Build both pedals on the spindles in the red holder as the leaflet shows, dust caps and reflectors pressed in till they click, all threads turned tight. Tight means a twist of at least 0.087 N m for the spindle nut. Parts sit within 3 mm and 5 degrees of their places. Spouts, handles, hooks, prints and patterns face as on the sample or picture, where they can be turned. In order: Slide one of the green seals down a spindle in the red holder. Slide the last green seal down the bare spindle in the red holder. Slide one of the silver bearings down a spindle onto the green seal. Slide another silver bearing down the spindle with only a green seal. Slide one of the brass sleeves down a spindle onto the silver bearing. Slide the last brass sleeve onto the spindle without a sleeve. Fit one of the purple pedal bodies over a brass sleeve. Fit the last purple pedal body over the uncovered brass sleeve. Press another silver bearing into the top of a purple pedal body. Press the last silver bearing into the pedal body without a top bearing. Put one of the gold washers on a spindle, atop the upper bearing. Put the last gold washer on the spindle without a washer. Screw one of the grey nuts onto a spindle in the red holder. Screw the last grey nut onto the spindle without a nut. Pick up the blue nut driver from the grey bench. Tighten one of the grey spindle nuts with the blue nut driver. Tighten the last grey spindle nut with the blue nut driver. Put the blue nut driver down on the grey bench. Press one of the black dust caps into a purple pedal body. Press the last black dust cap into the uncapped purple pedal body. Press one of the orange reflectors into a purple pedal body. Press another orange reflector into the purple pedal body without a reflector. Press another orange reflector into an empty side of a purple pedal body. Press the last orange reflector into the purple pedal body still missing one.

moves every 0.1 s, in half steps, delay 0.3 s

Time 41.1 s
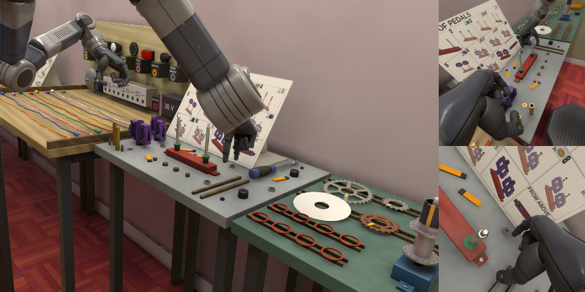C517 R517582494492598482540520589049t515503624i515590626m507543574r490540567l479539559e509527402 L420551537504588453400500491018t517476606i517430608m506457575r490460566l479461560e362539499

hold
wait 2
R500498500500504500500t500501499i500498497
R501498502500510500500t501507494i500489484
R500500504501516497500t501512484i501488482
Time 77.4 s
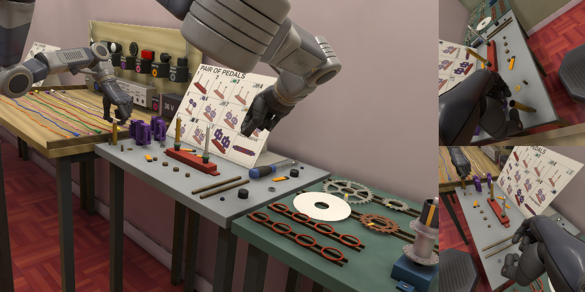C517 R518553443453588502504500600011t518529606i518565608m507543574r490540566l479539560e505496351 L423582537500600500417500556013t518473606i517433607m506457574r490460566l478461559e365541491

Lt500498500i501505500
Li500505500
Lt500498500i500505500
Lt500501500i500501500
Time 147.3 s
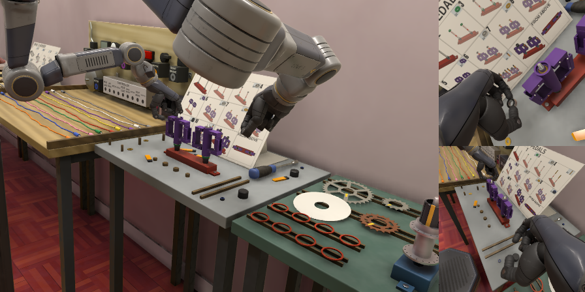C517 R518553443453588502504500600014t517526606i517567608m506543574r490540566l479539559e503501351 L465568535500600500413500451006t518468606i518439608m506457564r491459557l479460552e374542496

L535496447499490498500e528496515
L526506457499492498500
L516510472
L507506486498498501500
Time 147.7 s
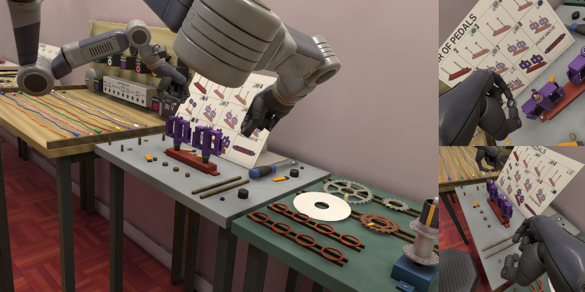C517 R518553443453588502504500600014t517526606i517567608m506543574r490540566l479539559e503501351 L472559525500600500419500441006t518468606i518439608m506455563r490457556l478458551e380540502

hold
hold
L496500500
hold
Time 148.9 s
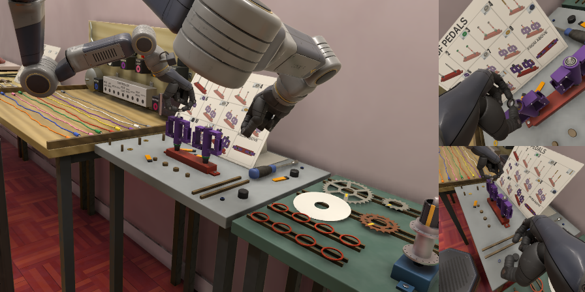C517 R518553443453588502504500600014t517526606i517567608m506543574r490540566l479539559e503501351 L476563520501600502421502439006t518468606i518439608m506455563r490457556l478458550e381541499

L497508499
L498506501
Lt502496498
hold
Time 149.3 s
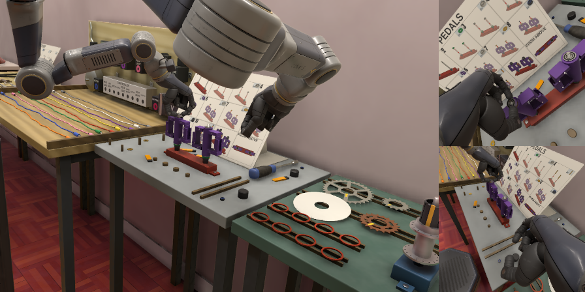C517 R518553443453588502504500600014t517526606i517567608m506543574r490540566l479539559e503501351 L476566520501600502421502439006t518468606i518439608m506455563r490457556l478458550e380542497

hold
Lt500498499i500503499
L497502499t499500500i500501500
Lt499502500i500498500
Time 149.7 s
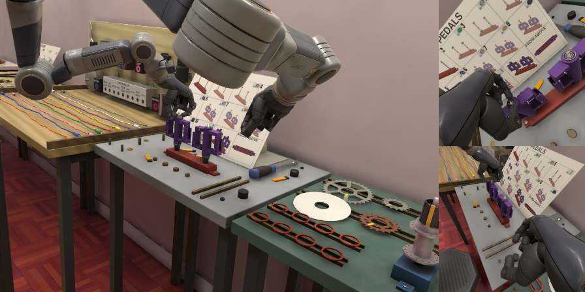C517 R518553443453588502504500600014t517526606i517567608m506543574r490540566l479539559e503501351 L476567520501600502421502439006t518468606i518439607m506455563r490457556l478458550e380542497

Lt499503500i500497500
Lt500504501i500496500
hold
Lt500503500
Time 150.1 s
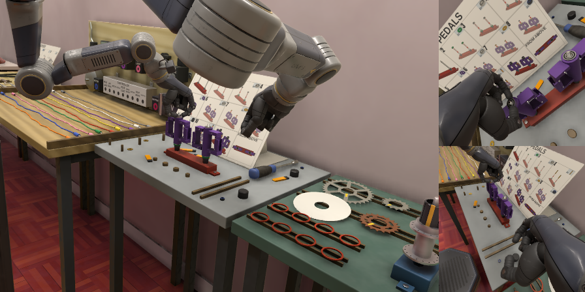C517 R518553443453588502504500600014t517526606i517567608m506543574r490540566l479539559e503501351 L476567520501600502421502439008t518469606i518438607m506455563r490457556l478458550e380542497

hold
L496498502t500503500
L496490502498500501500t500502501
L496484502t500501501m500500501r500501501l500500501
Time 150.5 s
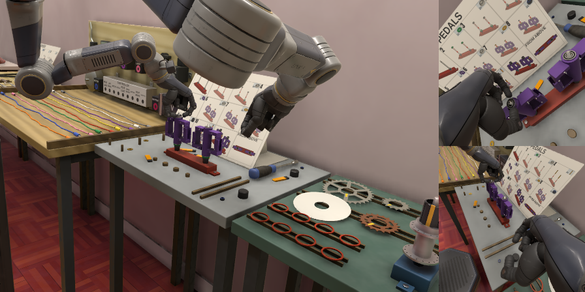C517 R518553443453588502504500600014t517526606i517567608m506543574r490540566l479539559e503501351 L476567520501600502421502439012t518472606i518435607m506455563r490457556l478458550e380542497

L496484500498500501500t500499500m500501505r500502504l500502504
L496486500497500499500i499499500m500502507r500501503l501503504
Lt500499500m500502508r500502506l500501504
Lm500500506r500501504l500500502
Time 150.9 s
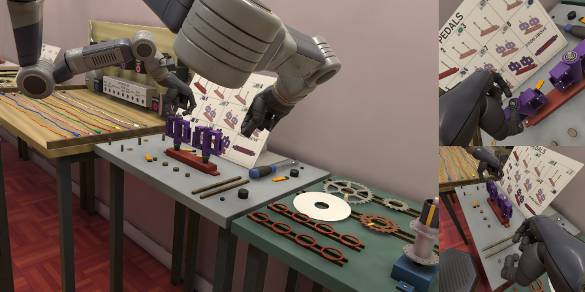C517 R518553443453588502504500600014t517526606i517567608m506543574r490540566l479539559e503501351 L475565520500600501421500439014t518474606i518435607m506455563r490457556l478458551e381541499

Lm500500504r500500504l500500502
Lt500495500i501505500m500499503r500500504l501501504
Lm500500502l501501504
hold
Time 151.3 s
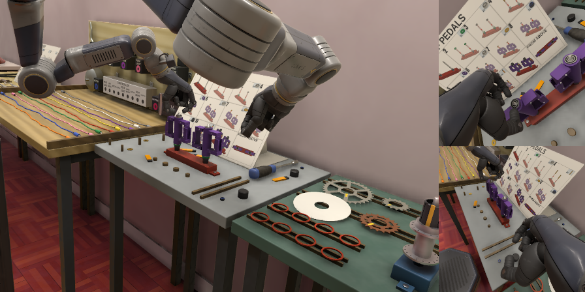C517 R518553443453588502504500600014t517526606i517567608m506543574r490540566l479539559e503501351 L475564520500600500421500439013t518473606i517434607m506457572r490459562l478460555e381541499

Lt500498500i500505500
Lt500499500i500505500
Lt500498500
Lt500497500
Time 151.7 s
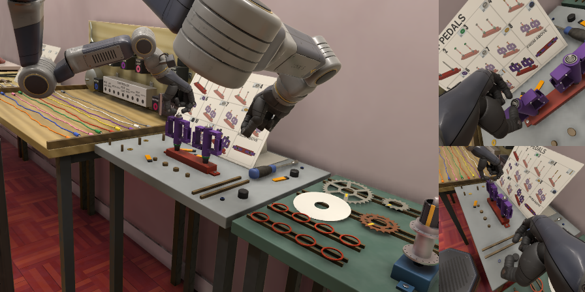C517 R518553443453588502504500600014t517526606i517567608m506543574r490540566l479539559e503501351 L475564520500600500421500439006t518468606i518438608m506457574r490459566l479461559e381541499

Lt500497500
Lt500500499i500502499
Lt500498498i501504498m500500498r500500498l500500498
Lt500501500i500501500m500499500r500501500l500499500
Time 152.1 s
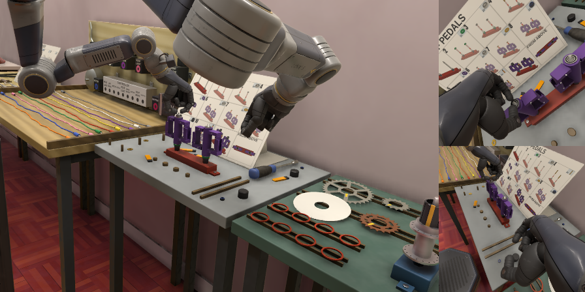C517 R518553443453588502504500600014t517526606i517567608m506543574r490540566l479539559e503501351 L475564520500600500421500439001t518466607i518443608m506457574r490459566l479461560e381541499

Lt500498500i500501500m500500499l500500499
Lt500499501i500498501m500500501r500500501l500500501
L498502501i500498501
L498506501
L496510500
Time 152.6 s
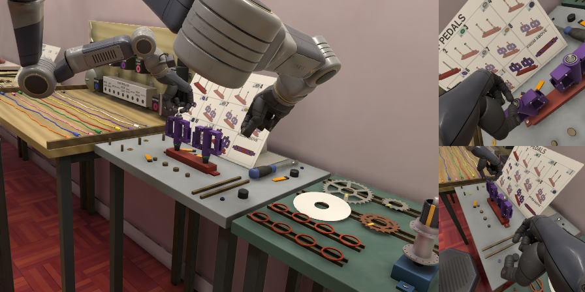C517 R518553443453588502504500600014t517526606i517567608m506543574r490540566l479539559e503501351 L475564520500600500421500439000t518464606i519445607m506457573r490460566l479461559e381541499

L496512500
L497514499
L497514499
L497514499i499499501
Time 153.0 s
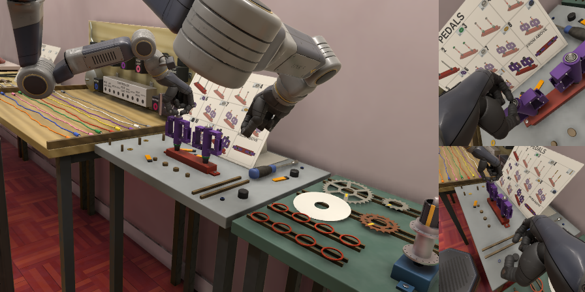C517 R518553443453588502504500600014t517526606i517567608m506543574r490540566l479539559e503501351 L475565520500600500421500439000t518463606i519443607m506457574r490460566l479461559e380542498

L496512500
Lt500501501
L496510502t500500501i500500501
Lt500498499i500502500m500500498r500500498l500500498
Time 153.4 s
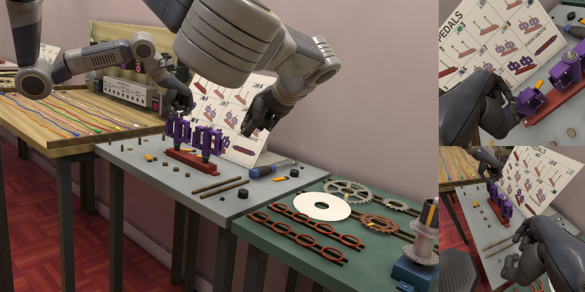C517 R518553443453588502504500600014t517526606i517567608m506543574r490540566l479539559e503501351 L475566520501600500421501439000t517463605i519444606m506457574r490460566l479461559e380542497

Lt501495498i501504499m500500497r500500497l501500497
L496506500t501497499i501503499r500500498l501500498
L496500500t500503501i499496501m499500500r499500500l501500500
L497498499t500509502i498490502m500500502r500500502l500500502
Lt500511502i498488502
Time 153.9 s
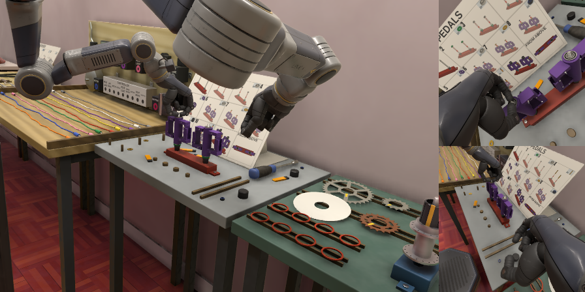C517 R518553443453588502504500600014t517526606i517567608m506543574r490540566l479539559e503501351 L475567520501600500421501439000t517462604i519445606m507457572r490460564l479461557e380542497

L496496500t499510501i498489501m500500502r500500502l500500502
L494490502t499509502
L487482512500504500500t500503500i500499500
L476478525500510500500t500499500e487496510
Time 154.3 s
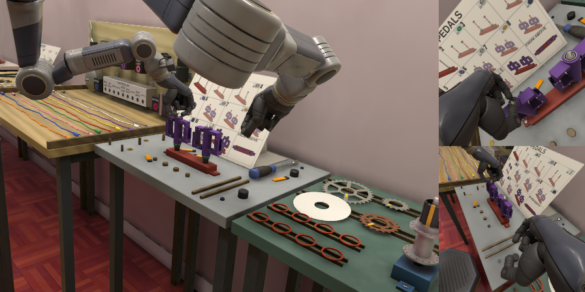C517 R518553443453588502504500600014t517526606i517567608m506543574r490540566l479539559e503501351 L475566520500600500421500439010t518470606i518435608m506457573r490460565l479461559e380542497

L461480542500514500500e475498502
R496498502 L444486558500520500500i500501500e468500491
L435496568500524500500
L434510572500526500500
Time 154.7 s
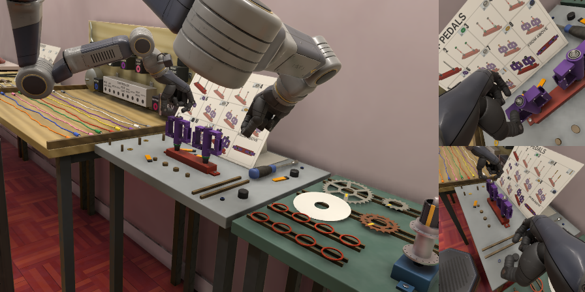C517 R518553443453588502504500600014t517526606i517567608m506543574r490540566l479539559e503501351 L472563524500600500418500443015t517474607i517432608m506457574r490460566l479461560e377542498

L438528566500526500500
L444548559500528500500
L453568549500528500500
L459582543500528500500e480494508
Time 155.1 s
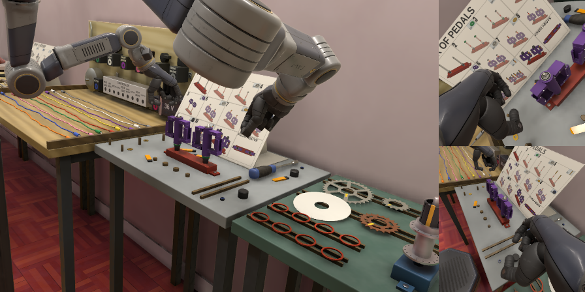C517 R518553443453588502504500600014t517526606i517567608m506543574r490540566l479539559e503501351 L459563539500600500409500458014t517473606i517433608m506457574r490460566l479461560e371542495

L465584536503526501500e483492516
L470578532503522501500
L477560522500518500500
L485540515500512500500
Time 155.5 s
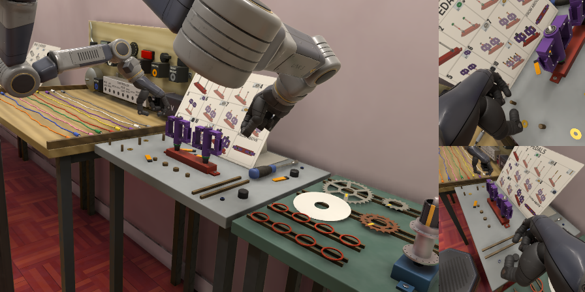C517 R518553443453588502504500600014t517526606i517567608m506543574r490540566l479539559e503501351 L449579550500600499402500478014t517473606i517433608m506457574r490460566l479461560e366540496

L490522508502506499500
L494508502
hold
hold
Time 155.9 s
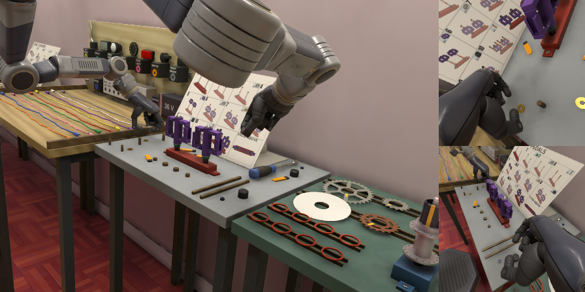C517 R518553443453588502504500600014t517526606i517567608m506543574r490540566l479539559e503501351 L445591554500600500401500490014t517473606i517433608m506457574r490460566l479461560e366539499

hold
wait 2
L499498498
hold
L499500498
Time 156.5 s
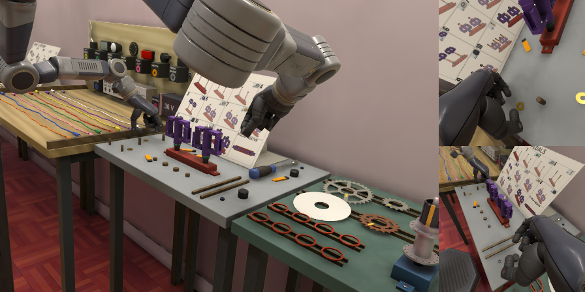C517 R518553443453588502504500600014t517526606i517567608m506543574r490540566l479539559e503501351 L445591555500600500401500490014t517473606i517433608m506457574r490460566l479461560e366539499

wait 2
L497506499
L497514497
L497522497
L497526499
L498524501
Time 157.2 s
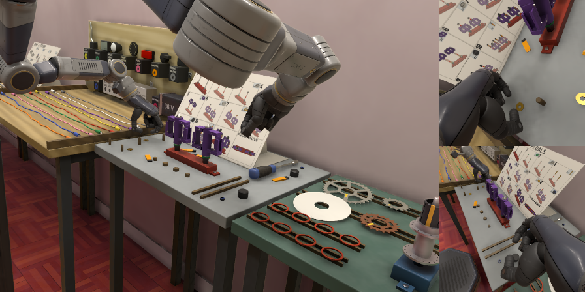C517 R518553443453588502504500600014t517526606i517567608m506543574r490540566l479539559e503501351 L445592554500600500401500490014t517473606i517433608m506457574r490460566l479461560e366540499

L497518499t500497500i500504500
L497512499t501496500i501505500
L497508499
Lt500497500i500505500
